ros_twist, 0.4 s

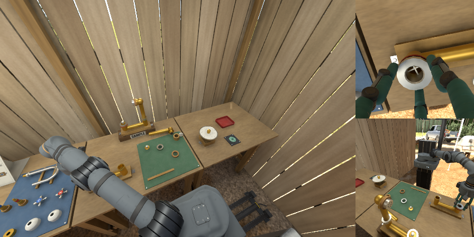R 492 480 100, -1 1 -100, 49 -87 -1, 56. Base. Camera 17 135 811, 69 -31 -66, -41 -91 0

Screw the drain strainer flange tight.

twist: {linear: {x: 0.000, y: 0.005, z: 0.000}, angular: {x: 0.02, y: 0.00, z: -0.04}}
gripper: {position: 0.054}
cmd_vel: {linear: {x: 0.000, y: 0.000}, angular: {z: 0.000}}
